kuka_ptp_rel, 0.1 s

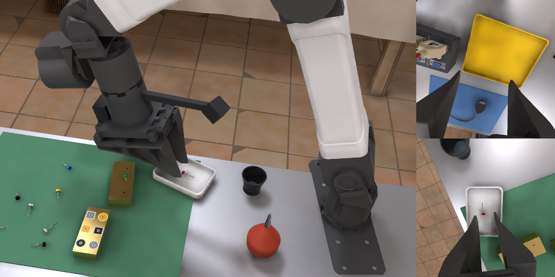R joints -16 23 103 71 88 3, 295 -360 29, -28 11 -95, 33 94 1, 26. L joints 0 27 72 83 88 -4, 397 297 115, -5 -4 -100, 6 100 -4, 75. Camera 320 157 609, -8 -70 -71, -100 4 8

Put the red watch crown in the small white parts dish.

R: PTP_REL {A1 -0.07, A2 -4.01, A3 0.75, A4 0.20, A5 0.00, A6 0.03}
R: GRIP(47.9)
